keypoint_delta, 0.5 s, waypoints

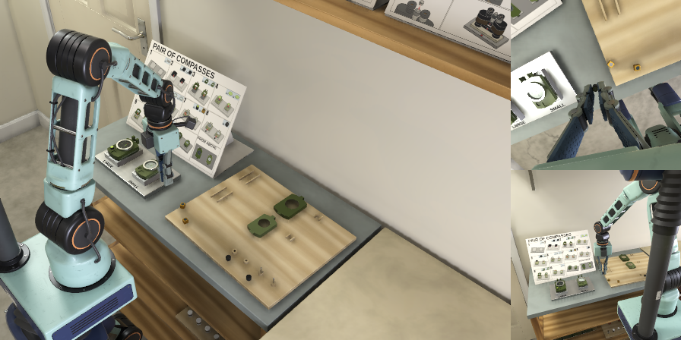R -227 1038 1170, 0 100 -1, 58 -1 -82, 10. Base. Camera 1147, 1 65 76, 100 -2 0

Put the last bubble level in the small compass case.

R417503586502499498498500505 B500500500
